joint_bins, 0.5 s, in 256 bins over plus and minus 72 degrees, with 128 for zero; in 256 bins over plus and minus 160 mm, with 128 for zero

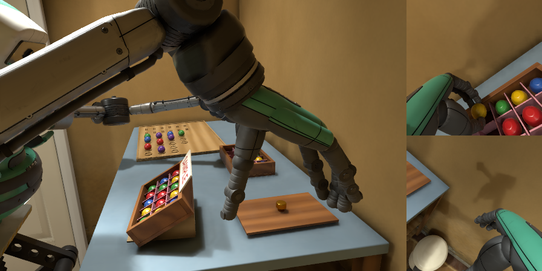R joints 114 82 -75 108 -97 81 -154, 520 -377 216, 0 0 -100, 100 0 0, 96, tips 15 -12 123, 21 106 124, 4 106 125, -13 107 122, -28 104 102. L joints 86 43 -66 71 56 -50 25, 753 266 60, 23 -2 -97, -97 9 -23, 22, tips 15 -27 125, 24 -64 125, 7 -64 126, -11 -42 58, -22 -41 52. Torso joints 170. Base. Camera 379 -637 377, 21 94 -28, 97 -23 -5

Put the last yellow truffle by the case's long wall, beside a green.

128 128 128 128 128 128 128 255 128 128 128 128 128 128 128 128 128 128 128 128 128 128 128 130 129 124 128 129 130 129 19 128 130 129 128 127 128 127 126 129 128 128 129 128 128 129 128 128 128 128
